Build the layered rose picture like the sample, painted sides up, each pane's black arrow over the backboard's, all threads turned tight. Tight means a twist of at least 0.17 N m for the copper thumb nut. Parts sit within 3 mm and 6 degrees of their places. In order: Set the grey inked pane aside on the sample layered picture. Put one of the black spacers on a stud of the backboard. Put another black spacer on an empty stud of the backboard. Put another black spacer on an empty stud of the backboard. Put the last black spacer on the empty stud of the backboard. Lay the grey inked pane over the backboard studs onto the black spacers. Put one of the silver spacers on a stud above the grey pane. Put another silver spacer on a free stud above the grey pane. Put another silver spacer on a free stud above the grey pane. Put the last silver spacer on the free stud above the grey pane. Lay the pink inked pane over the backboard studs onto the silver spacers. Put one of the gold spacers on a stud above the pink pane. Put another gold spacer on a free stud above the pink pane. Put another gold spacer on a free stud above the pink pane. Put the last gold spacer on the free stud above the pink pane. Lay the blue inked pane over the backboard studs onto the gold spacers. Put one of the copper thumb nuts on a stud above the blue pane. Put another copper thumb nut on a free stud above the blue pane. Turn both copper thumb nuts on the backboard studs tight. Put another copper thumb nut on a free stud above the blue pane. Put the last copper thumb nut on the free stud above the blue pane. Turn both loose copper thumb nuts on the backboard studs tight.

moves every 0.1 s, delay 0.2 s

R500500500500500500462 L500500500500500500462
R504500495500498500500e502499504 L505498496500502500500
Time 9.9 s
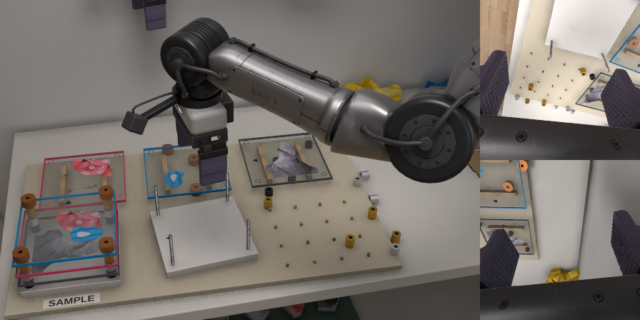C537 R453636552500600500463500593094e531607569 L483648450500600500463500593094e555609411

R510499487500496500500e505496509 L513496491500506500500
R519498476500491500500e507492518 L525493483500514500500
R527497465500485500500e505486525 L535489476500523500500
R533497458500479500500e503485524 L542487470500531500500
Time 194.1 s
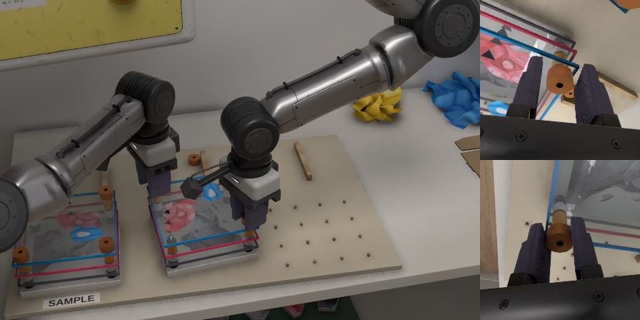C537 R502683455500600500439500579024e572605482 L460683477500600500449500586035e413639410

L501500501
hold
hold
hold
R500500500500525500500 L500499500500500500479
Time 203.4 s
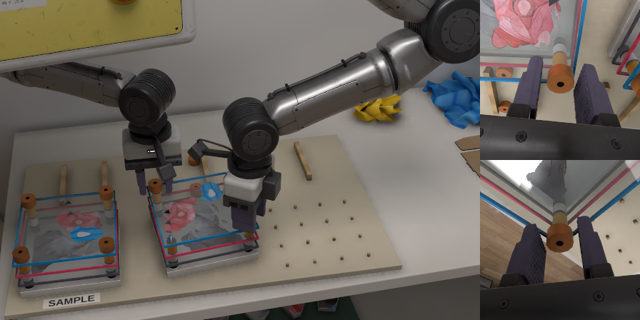C537 R502683455500600500526500596035e574603475 L460683477499600499404499473034e383622498

R500500500500439500500 L500500499500439500500e494523465
R499500499500438500500 L500500499500438500500
R500501500500437500500 L500500501501437500500
R500501500500436500500 L500501500500437500500
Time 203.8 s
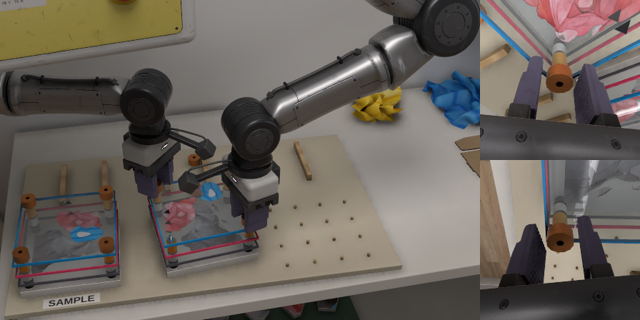C537 R502683455500600500443500582035e572605483 L461683477500600499460499409034e379633483

R500500500500437500500e491506522 L500501499500437500500
R500500500500437500500 L500500500500437500500
R499500500500437500500 L500500500501437500500e511513455
R500500500500436500500 L500500500500437500500
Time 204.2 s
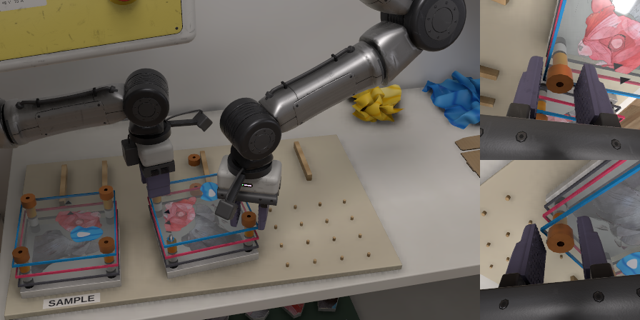C537 R502683455500600500400500507035e569607491 L460683477500600499546499411034e380641466

R500500500500438500479 L501500500500436500500
R501500500500456500500 L501500500500436500500e521506455
R500500500500482500500 L501500499500436501500
R500500500500516500500 L500500500500437501500
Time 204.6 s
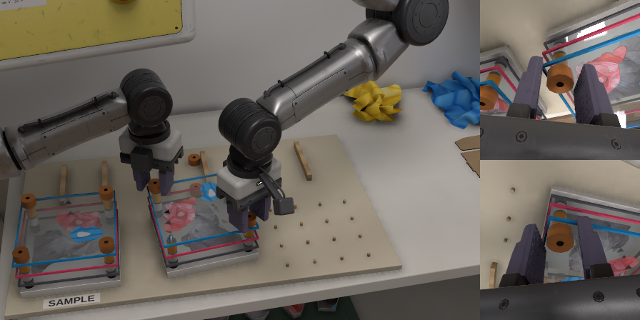C537 R502683455500600500434500425035e564610500 L461683477501600499600499492034e387647442

R500500500500544500500 L501500500501437500500e528496457
R500500499500560500500 L501499500501437500500
R500500499500564500500 L500499500501437500500e533490462
R500500499500564500500 L501499500500437500500
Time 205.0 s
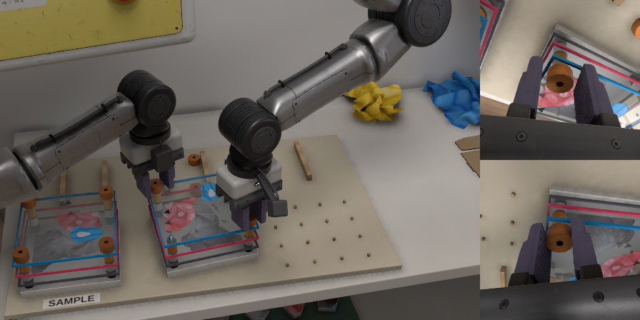C537 R502683455500600500412500452023e566609498 L460683477500600500576500565034e396646428

R500500499500564500500 L500500500500437500500e535485469
R500500499500564500500 L501500500500438500500e525488480
R500500499500563500500 L500500500501439501480e511494491
R499500499500563500500 L500499501501456501500e502499499
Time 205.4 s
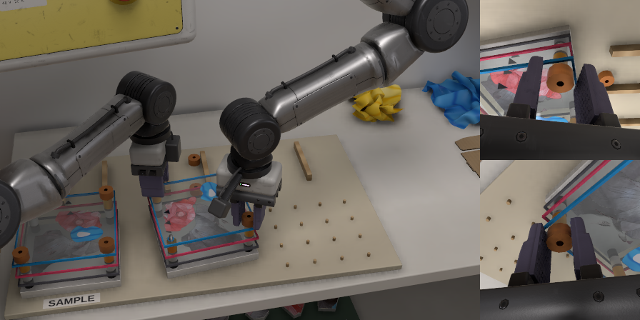C537 R502683455500600500408500538023e570607490 L460683477500600499497501600034e410641413

R499500499500564500500
R499500500500564501500e505496482 L500500500500513500500
R499500500500564501500 L500500500500542500500e474513522
R499500500500564500500 L500500500500559500500
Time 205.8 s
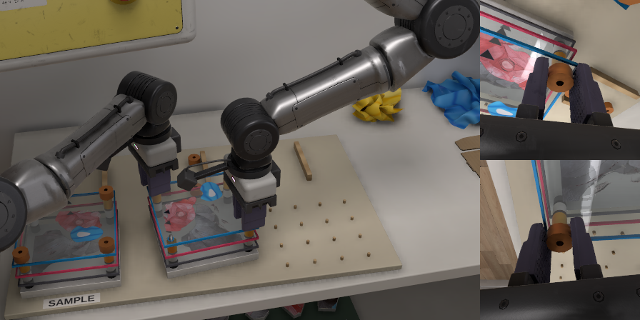C537 R502683455500600500482500598023e573605480 L461683477500600500456500590024e411640412

R499500500500564500500 L500500500500564500500e463513537
R499500500500564500500 L500500500500564500500
R499500500500564500500 L500500500500564500500e467507543
R499500500500564500500 L500500500500565500500
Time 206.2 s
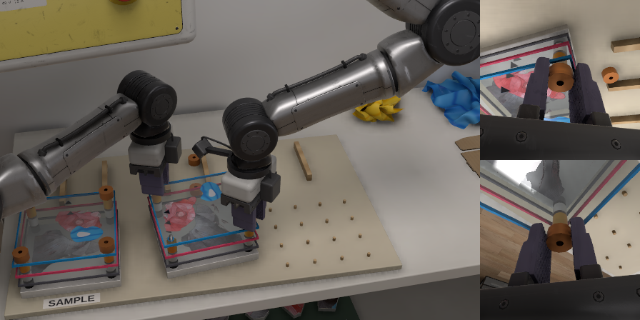C537 R502683455500600500557500582023e574603473 L461683477500600500528500596023e401645422

R499500500500564500500 L500500501500565500500
R500500501500564500500e499493468 L500500501500564500500e476498547
R500500501500563500500 L500500501500564500500
R500500501500564500500 L501500501500564500500
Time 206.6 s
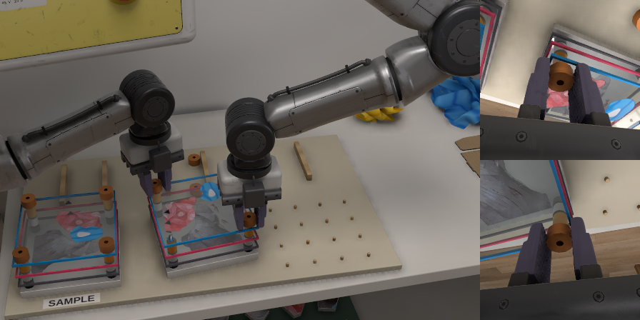C537 R502683455500600500600500506023e575601461 L460683477500600500593500538023e389647439

R500500501501564500500e491492454 L501500501500564500500e485488549
R500500501501564500500 L501500501500564500500
R500500501500562500500 L501500501500563500500
R501500500500546500500e484493460 L501501501500546500500
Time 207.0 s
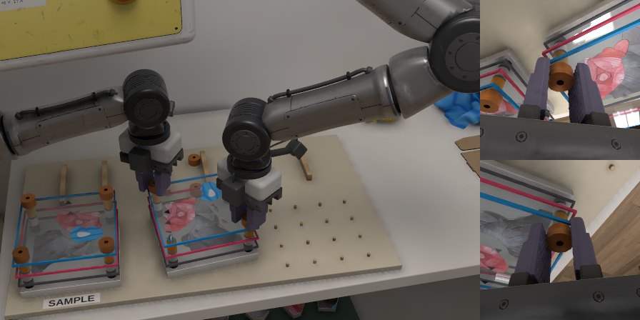C537 R501683455500600500567500426023e572597445 L460683477500600500587500451023e381644458

R501500500500522500500 L501500501500523500500
hold
hold
R501500500500499499511 L502500500500525500500e500490520
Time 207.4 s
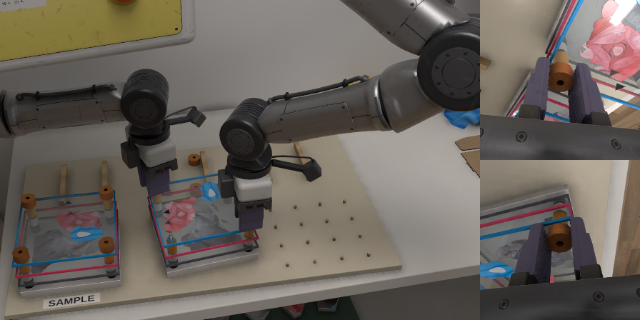C537 R501683455499600500520500402023e567595429 L460683477500600500551500414023e379639472

R501500500500495499500 L502500500500550500500
R500500500500475500500 L502500500500563500500
R500500500500452500500e517508544 L502500500500564500500
R501500501500439500500 L502500500500564500500
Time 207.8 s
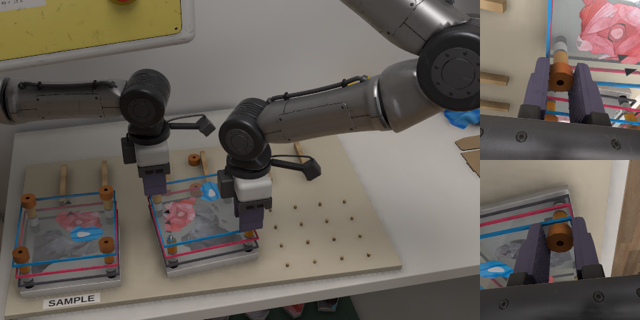C537 R501683455500600500526500403030e567595430 L460683477500600500510500400023e379635479

R502500500500436500500 L502500499500564500500
R501500499500436500500 L502500499499565500500
R500499500500437500500e506509544 L502500499499564500500
R500499500499438500500 L501500499500563500500
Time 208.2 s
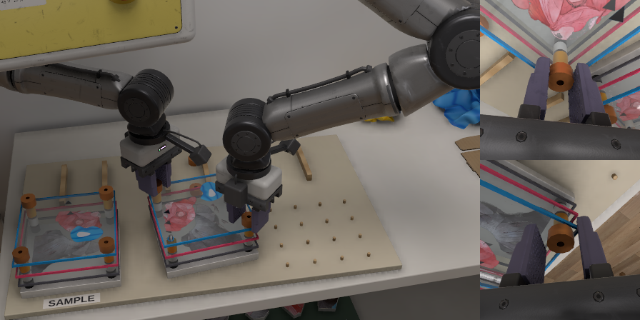C537 R501683455500600500589500455034e573598448 L460683478500600500429500430023e382624495

R501500500499439500500 L501500498500559500511e510484515
R501500499499439500500 L501500498500539500500e503497503
R500500498500437500500 L501500498500514500500e497506495
R500500499500436500500 L501500499500481500500e487524478
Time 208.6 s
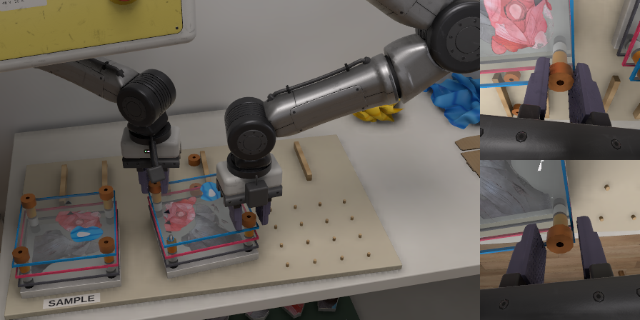C537 R502683455500600500592500540034e575601464 L460683478500600500400500507023e388614506

R500500500500437500500 L500500500500454500500
R499500500500437500500 L499501499500439500500
R499500500500437500500 L500500500500436500500
R500501501500437500500 L500501501500437500500
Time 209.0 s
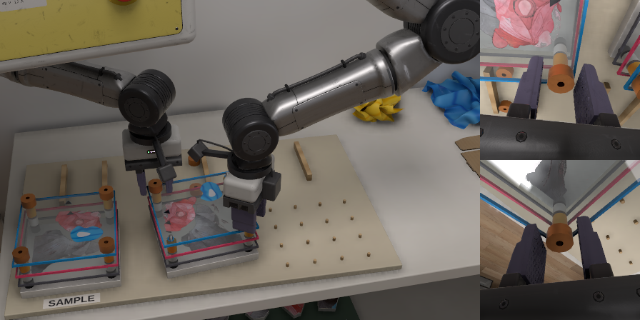C537 R502683455500600500527500596034e574604475 L461683477500600500404500473034e383622499

R500500500500438500500 L499501500500438500500e494523465
R500500500500438500500 L500500500500438500500
R500500500500438500500 L500500500500438500500
R500500500500437500500 L500500500500437500500
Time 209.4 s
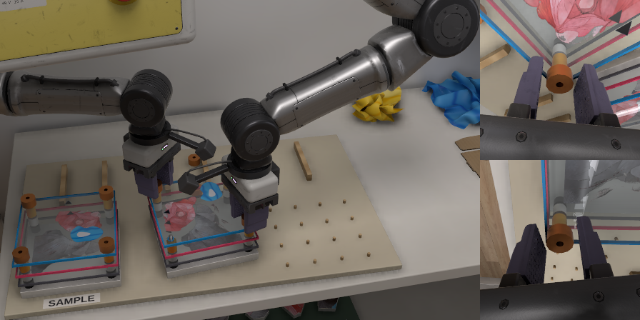C537 R502683455500600500443500582034e572606483 L460683477500600500460500408034e379633484

R500500499500436500500e491506522 L500500500500437500500
R500500500500436500500 L500500500500437501500
R500500501500436500500 L500500500500437501500e511514455
R500500500500437500500 L500500499500436500500
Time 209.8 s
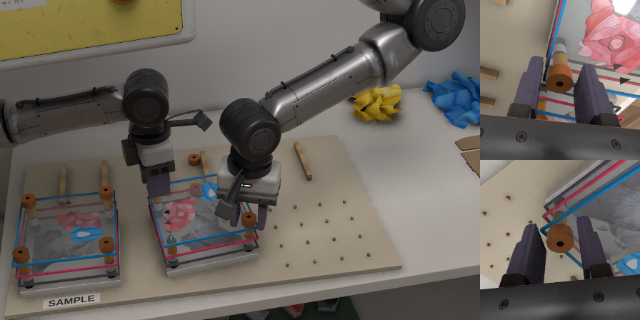C537 R502683455500600500400500507034e569607491 L461683478501600499546499411034e380641466

R500500500500438500480 L500500500501436500500
R500500500500457500500 L500500500501437500500e520505454
L501500500500437500500
R500500499500516500500 L501500500500437500500e526499458
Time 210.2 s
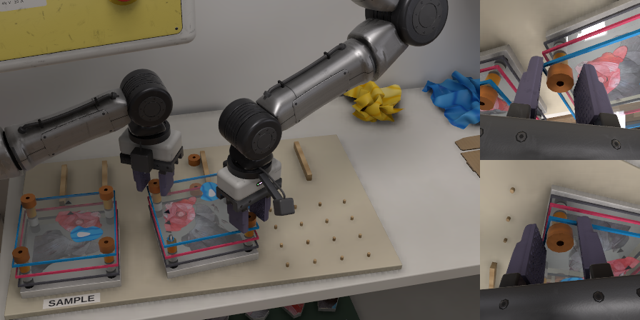C537 R502683455500600500431500428034e565610499 L460683477500600500598500481034e385646447

R500501499500544500500 L501500499500436501500
R500500499500560500500 L501500500501437501500
R500500499500564500500 L500500500501437500500e532491462
R500500499500564500500 L500500500501437500500
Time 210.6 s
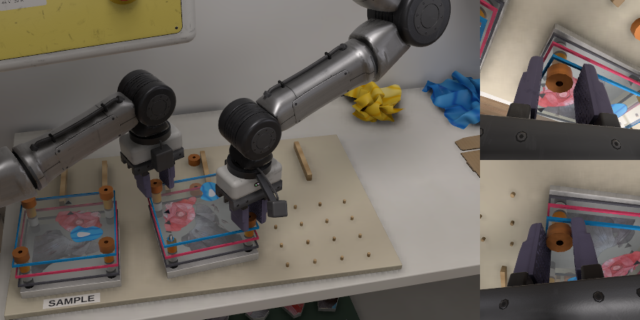C537 R501683455500600500412500452024e565609498 L461683478500600500576500565034e395646429

R500500499499564500500 L500499501500437500500e536485468
R500500499499564500500 L501500499500438500500e528487477
R500500499500563500500 L500500500500439500480e514493489
R499500499500563500500 L500500500501456500500e506497495
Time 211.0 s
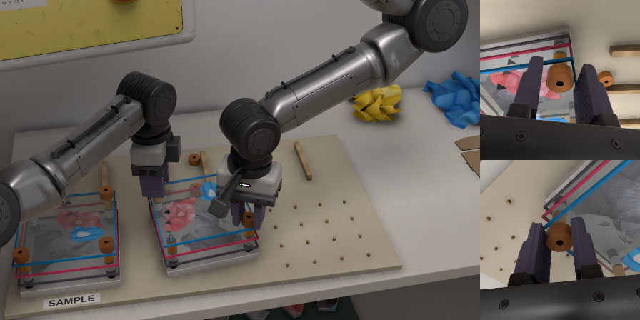C537 R502683455500600500408500539024e569607490 L461683477500600499497501600034e410641414

R499500499500563500500e505496483
R499500499500564500500 L500499500500513500500
R499500500500564500500 L499500500500542500500e474513522
R499501500500564500500 L499500500500559500500
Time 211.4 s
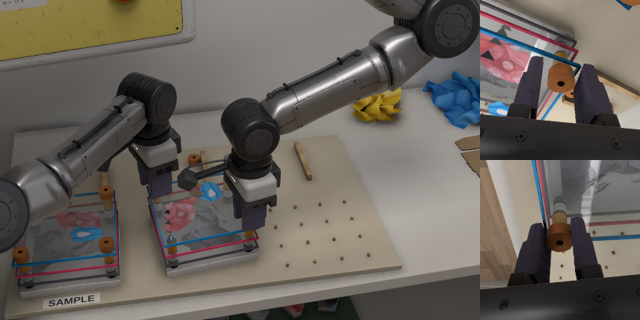C537 R502683455500600500471500596024e572605482 L461683477500600500451500587034e414639410

R499501500500564500500 L499500500500564500500e463515537
R499501500500564500500 L500500500500564500500
R499501500500564500500 L499501500500564500500e467508542
R499501501500564500500 L500501500500563500500
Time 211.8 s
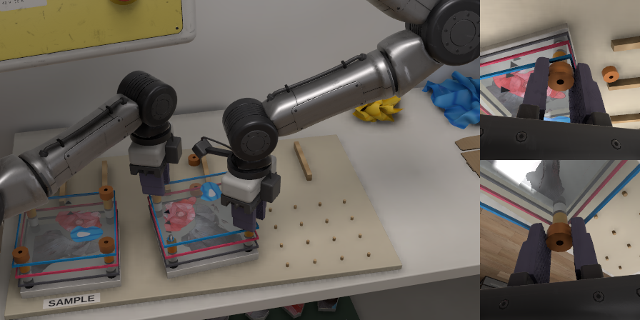C537 R502683455500600500557500582024e574604473 L461683477500600501529499596024e402644421

R499500501500564500500 L500501501500563500500e472502546
R499500501500564500500 L500501501500564500500
R500500501500564500500e497493465 L500501501500564500500
R500500501501564500500 L500501501500564500500
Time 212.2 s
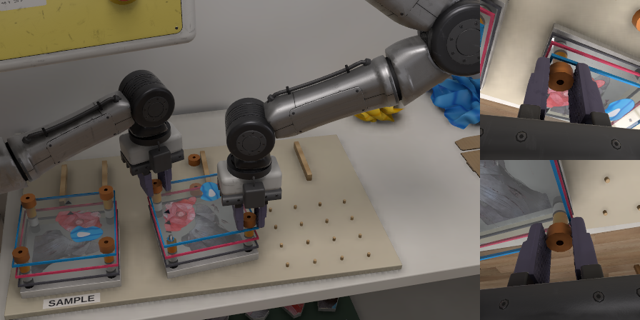C537 R502683455500600499600500507024e575601461 L461683477500600500593500538023e389647438

R500500500501564500500 L501501501500564500500e484490550
R499500499500565500500 L501501501500564500500
R500500500500563500500e482491448 L501501501500563500500
R500500500500546500500 L502501501500563500500
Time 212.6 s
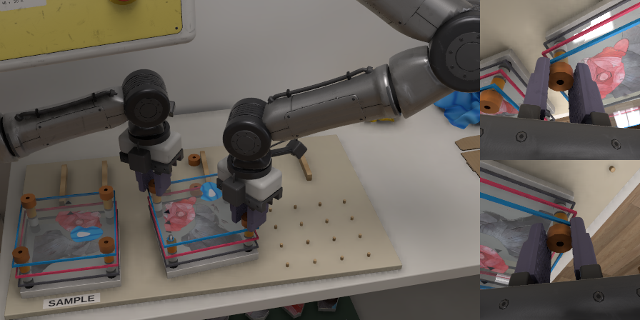C537 R502683455500600500559500419024e571597440 L460683477500600500581500441023e380643462

R501500500500522500500 L502501501500564500500
L502501500500564500500e501476546
L502501500500564500500
L502501500500563500500
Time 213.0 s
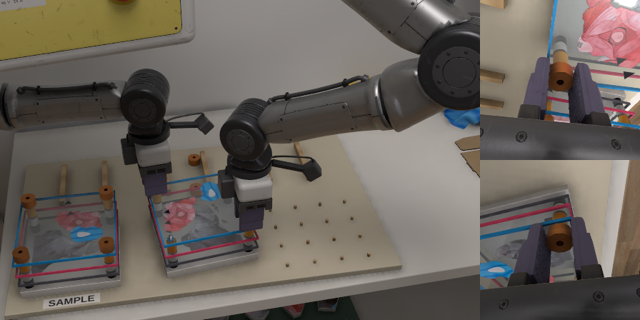C537 R501683455499600500521500402024e567595430 L460683477500600500516500401023e379637476

L502501499500564499500
L502501499500564499500
L502501499500564500500
L502501498500563500500
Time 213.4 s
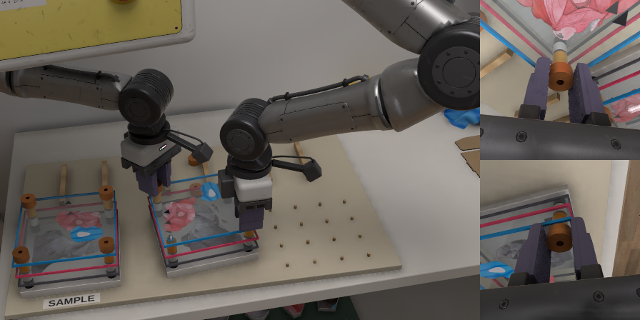C537 R501683455499600500521500402024e567595430 L460683478500600500433500426023e381626493

L501501498500562500500e514476522
L501501498500547500500e508487512
L501501498500524500500
hold
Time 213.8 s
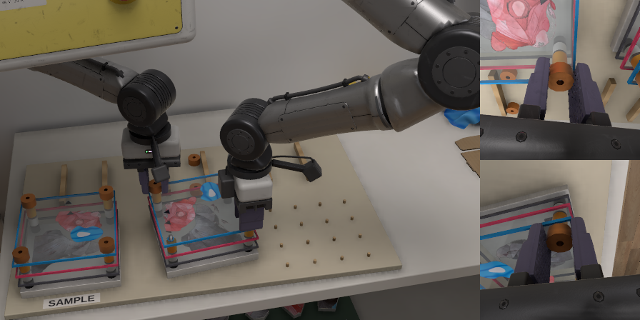C537 R501683455499600500521500402024e567595430 L460683478500600500400500502023e387615505

R501500500500500499500
hold
hold
R501500500500503500500 L501500499499504500500e498502498
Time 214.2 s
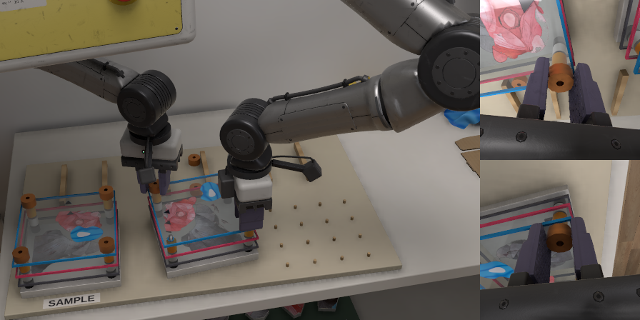C537 R501683455500600500521500402024e567595429 L460683478499600501401499513024e388613506

R500500500500521500500e490497482 L501500499499522500500e494508493
R500500500500538500500 L501500499500538499500e491514488
R500500500500531500500 L501500499500532499500e494511490
L501500500
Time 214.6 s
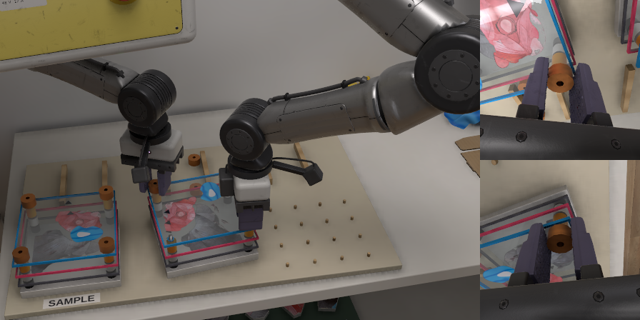C537 R502683455500600500503500400023e565594427 L460683477499600500405499531025e387615505

R501500500500503500500
hold
hold
R500499500500501499515 L501500501500500500514e499503497
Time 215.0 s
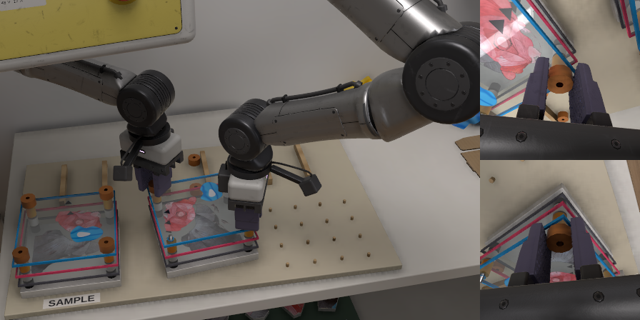C537 R502683455499600500484500401024e561593420 L460683477500600500413500550024e385618502

L501499501e497506495
Le498505495
hold
hold
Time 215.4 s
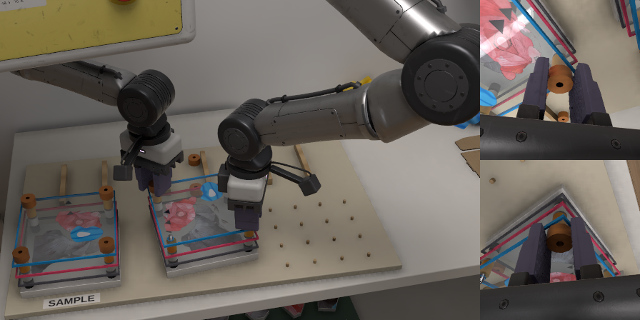C537 R502683455500600500483500401024e561593420 L460683477500600500413500550025e384619501

hold
hold
hold
R500490501e510496509 L498490500
R499480504500498500500e518495520 L494481500500497500500
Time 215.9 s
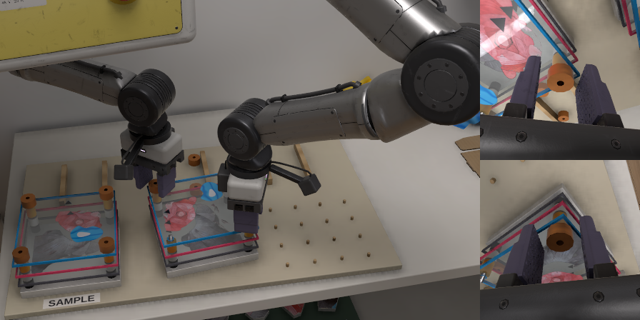C537 R502683455500600500483500402039e560593419 L460683477500600500413500550038e384619501

R493477517500490500500e518506531 L484479500501484500500
R486483529500479500500e512521538 L474484499500468500500
R482493535500466501500e508531550 L469490499500456500500
R483502534500456500500e506533558 L472494500500451500500
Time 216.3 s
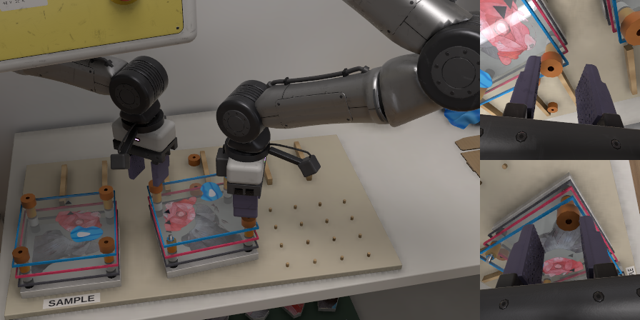C537 R500676459500600500492500400039e566593426 L457676477500600500407500537038e381618502

R486506532500451500500e504530561 L477496499500449500500
R487507528500450500500e501525558 L478496499500449500500
R488506526499450500500e499519554 L479497499500449500500
R489505525499450500500e496515551 L480497499500449500500
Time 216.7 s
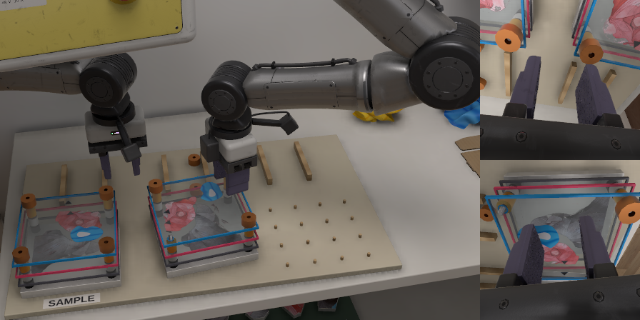C537 R493676473500600500551500414039e568605448 L445673477500600500405500469038e366625491

R489505524500450500500e495512548 L480497499500449501500
R489506523500450500500 L480497499500449500500
R489505523500450500500 L481497499500449500500
R489505523500450500500 L481497499500448500500
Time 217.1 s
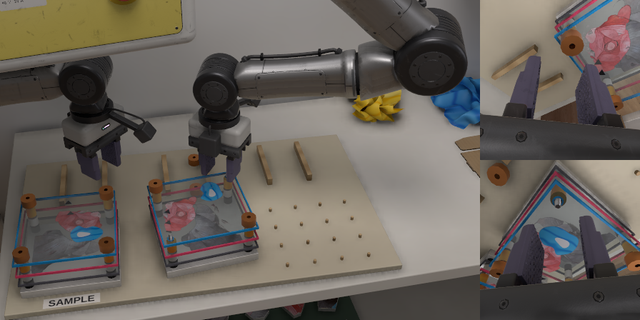C537 R489679483500600500595500468039e568612469 L437672477500600500449500414038e357633476

R489505523500449500500 L480497500500448500500
R489505523499449500500 L479497500500449500500
R488505524500450500500 L478496500500450500500
R488505524500450500500 L477496499500449500500
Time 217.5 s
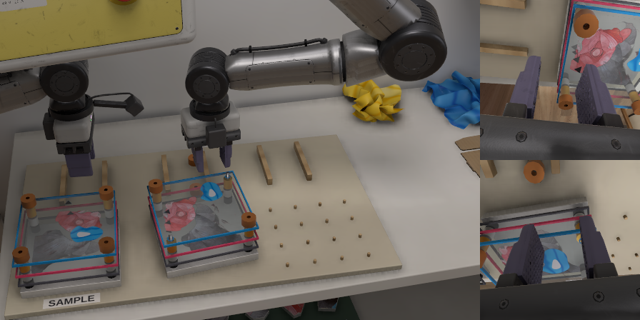C537 R485681492500600500593499538039e564615485 L429671477500600500520500402038e351638459

R488506525500450500500 L474496499500450501500
R487506527500450500500 L472495499500455501500
R486506530500450500500e484497537 L474496500500469500500
R485507532500452500500 L478497499500484500500
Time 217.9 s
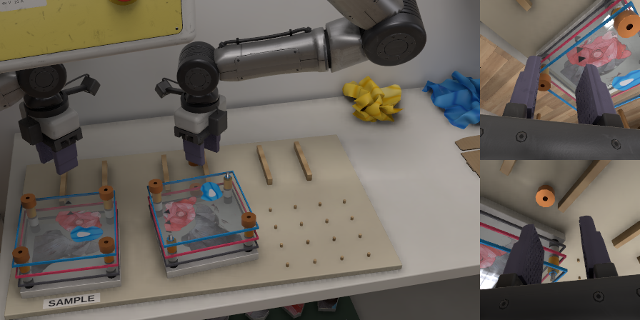C537 R480683502500600500546500589039e559616499 L419669477500600500579500438038e349640441

R485507532500461500500 L487498500
R487508528500473500500
R490511522500486500500
R492515517 L500501500500500500500
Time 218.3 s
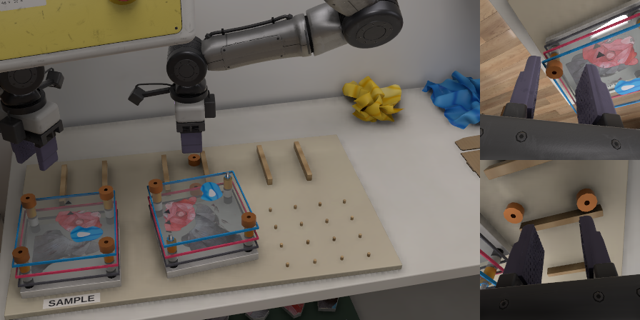C537 R474686515500600500487500599039e553615513 L411668476500600500590500457038e344638433

R494518510
R497518505
R500512502
hold
